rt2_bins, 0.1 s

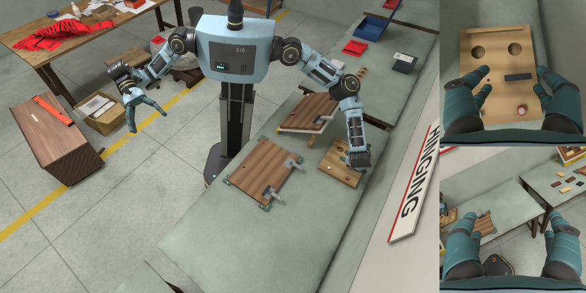R 466 -257 415, 58 63 -51, 62 -75 -22, 112, tips 19 -66 131, 19 66 131, -19 66 131, -19 -66 131. L 262 647 79, -51 31 -80, 53 85 0, 74, tips 18 45 131, 19 -45 131, -19 -45 131, -19 45 131. Base. Camera 983 154 1067, -56 -15 -81, -21 98 -3

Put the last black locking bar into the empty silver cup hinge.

0 128 128 128 128 128 128 0 128 128 128 128 128 128 128 128 128 128 128 128 127 130 126 128 128 130 86 128 128 128 128 128 128 128 128 128 128 128 128 128 128 128
